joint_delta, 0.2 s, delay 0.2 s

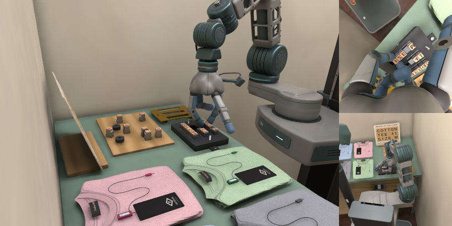R joints 74 -101 12 117 -5 50 17, 397 16 38, -2 5 -100, 97 24 0, 13, tips 0 -16 157, 126 0 136, 0 15 158, 23 0 98. Torso joints 542. Base. Camera 650 702 353, -18 -91 -37, -98 19 2

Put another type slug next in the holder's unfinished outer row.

R500500499501500499500518t500488501i500500500m500507500r500500500 B500500500
